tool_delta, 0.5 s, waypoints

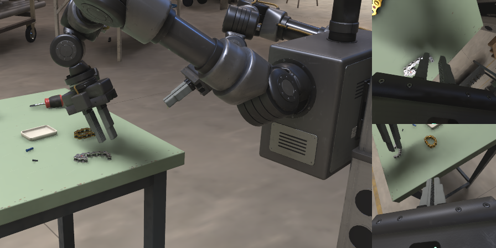R -27 428 1250, -76 60 -25, -32 0 95, 4. L -165 457 1078, 40 91 -12, 86 -42 -30, 22. Camera 503, 1 37 93, 100 -4 0

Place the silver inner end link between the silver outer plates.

R500500500500500500499 L487497513509483393500
